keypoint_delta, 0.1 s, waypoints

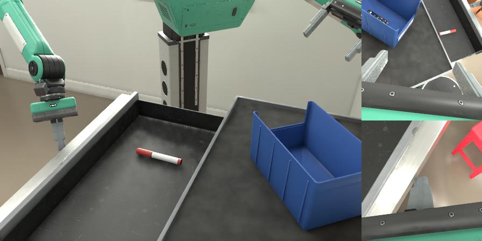R -321 588 762, 17 82 -55, -95 0 -30, 0. L 346 330 816, -66 66 -35, -60 -19 78, 110. Camera 657, -1 56 83, 100 1 0

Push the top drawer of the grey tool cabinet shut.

R527500493507499501499500498 L500501499500499500500499500
